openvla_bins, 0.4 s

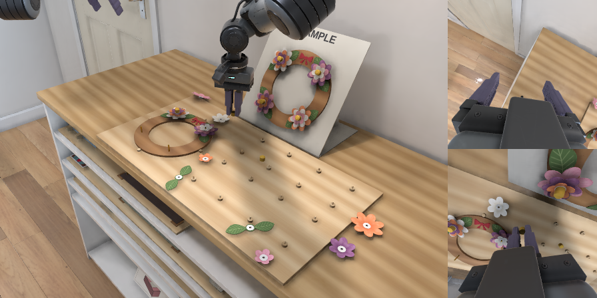R 27 -108 1095, 0 82 57, 96 16 -23, 13. L -410 -497 1402, 22 51 83, 87 28 -40, 94. Base. Camera 612, 0 -82 -57

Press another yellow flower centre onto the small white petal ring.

81 137 119 128 128 128 26 128 128 128 128 128 128 255 128 128 128
